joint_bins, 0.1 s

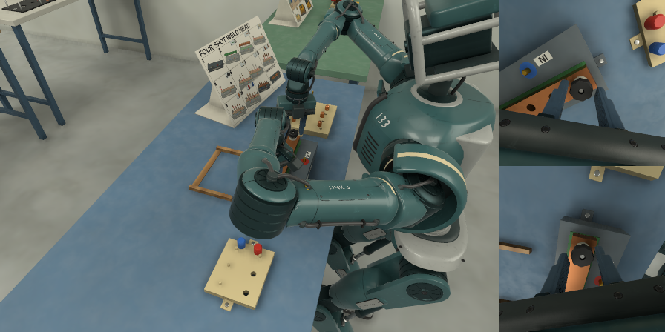R joints 114 40 -109 124 -76 78 -36, 354 -129 102, 0 -1 -100, -90 -44 0, 40. L joints 114 40 -109 124 -76 78 38, 354 131 101, -1 0 -100, 66 75 0, 41. Torso joints 348. Base. Camera 184 723 736, 26 -69 -68, -94 -35 -1

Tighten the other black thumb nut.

125 128 131 128 126 130 87 93 131 128 125 128 129 126 169 94 128 128 128 128
